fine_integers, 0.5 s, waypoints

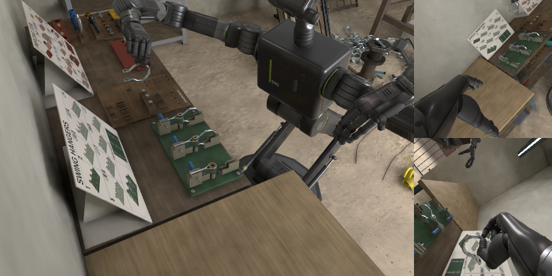R 545 -254 270, 42 38 -83, 9 89 45, 0, tips 18 38 105, 19 54 108, 7 45 62, -10 43 56, -22 42 51. L 326 366 311, 0 0 -100, -87 49 0, 96, tips 15 12 123, 21 -106 124, 4 -106 125, -13 -107 122, -28 -104 102. Base. Camera 999 546 861, -48 -52 -71, -75 67 2
54537,-25414,26996,2533,26612,6117,0,1774,3777,10512,1892,5352,10754,653,4530,6229,-997,4285,5596,-2177,4184,5067,32633,36551,31130,15856,-27102,-54,9600,1507,1201,12308,2107,-10567,12423,400,-10620,12530,-1252,-10690,12154,-2812,-10438,10221,0,0,0

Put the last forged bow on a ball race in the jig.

50684,-11697,30084,2455,26695,6210,0,1941,5408,9430,2293,3689,9503,653,4492,6252,-1029,4226,5622,-2122,4142,5095,32624,36602,31117,15858,-27102,-37,9600,1508,1199,12309,2107,-10565,12424,400,-10620,12530,-1252,-10689,12154,-2812,-10438,10221,-3,-4,-2
